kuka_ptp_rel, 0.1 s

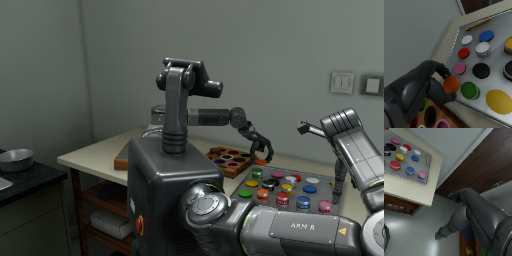R joints 119 60 -82 124 -90 81 -134, 416 -186 231, 0 0 -100, 94 34 0, 96, tips 15 -12 123, 21 106 124, 4 106 125, -13 107 122, -28 104 102. L joints 105 73 -101 96 80 -54 22, 540 407 71, 0 0 -100, -100 10 0, 46, tips 15 -16 124, 24 -77 125, 6 -77 125, -9 -40 58, -21 -40 52. Torso joints 238. Base. Camera -221 -781 646, 34 89 -29, 93 -36 -1

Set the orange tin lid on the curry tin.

L: PTP_REL {A1 0.12, A2 0.30, A3 0.58, A4 3.70, A5 -1.15, A6 -1.08, A7 2.51}
L: GRIP(31.2)
L: SET_ring({ring_x -0.9, ring_y -0.6, ring_z -0.7})
